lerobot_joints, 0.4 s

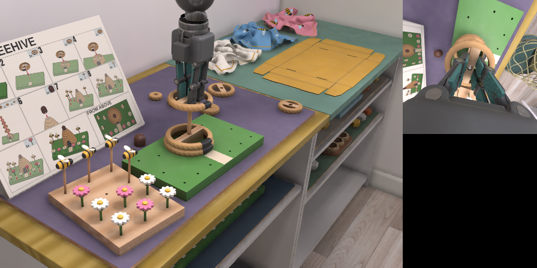R joints 148 19 16 107 -33 -50 -47, 716 -231 929, 0 0 -100, -96 29 0, 17. Torso joints 495. Camera 350 752 1414, 28 -83 -49, -94 -35 5
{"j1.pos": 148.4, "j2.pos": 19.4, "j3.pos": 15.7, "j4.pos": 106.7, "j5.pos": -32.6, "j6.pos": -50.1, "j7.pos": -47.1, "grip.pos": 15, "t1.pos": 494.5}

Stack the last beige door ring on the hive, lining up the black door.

{"j1.pos": 145.2, "j2.pos": 18.6, "j3.pos": 14.7, "j4.pos": 107.8, "j5.pos": -33.8, "j6.pos": -45.5, "j7.pos": -46.3, "grip.pos": 7, "t1.pos": 494.5}
